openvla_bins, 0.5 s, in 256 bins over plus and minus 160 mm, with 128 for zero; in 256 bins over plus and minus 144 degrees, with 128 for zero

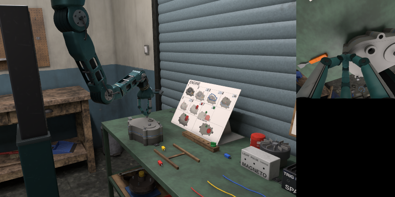R -9 85 1389, 5 97 23, -46 22 -86, 0, tips 0 -7 153, 6 3 153, -6 3 152. Base. Camera 520, -5 -97 -24

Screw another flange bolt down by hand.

98 110 109 127 111 124 0 128 116 134 142 136 139 114 136 138 128 128 128
